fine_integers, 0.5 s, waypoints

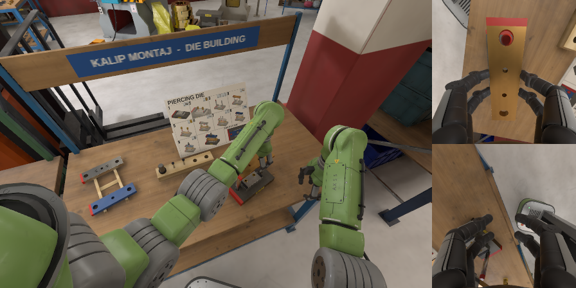R 504 -223 187, 0 0 -100, -96 -27 0, 37, tips 18 -26 146, 18 27 146, -18 27 147, -18 -27 147. L 579 -23 174, -1 1 -100, 62 78 0, 45, tips 19 32 146, 18 -29 146, -18 -29 147, -18 32 146. Base. Camera 111 16 815, 62 16 -77, 25 -97 0
50387,-22277,18681,25023,-18977,-42,3750,1842,-2646,14621,1842,2704,14650,-1842,2677,14672,-1842,-2678,14675,57887,-2341,17364,-10356,-29548,-70,4527,1868,3186,14610,1842,-2942,14645,-1842,-2936,14650,-1842,3196,14589,0,0,0

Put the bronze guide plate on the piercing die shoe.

50307,-22117,18759,25018,-18976,-30,3736,1842,-2655,14619,1842,2737,14644,-1842,2687,14666,-1842,-2672,14669,57939,-2295,16763,-10398,-29637,-34,3067,1862,252,13581,1842,822,13017,-1842,824,13025,-1842,-841,12917,-2,23,-5
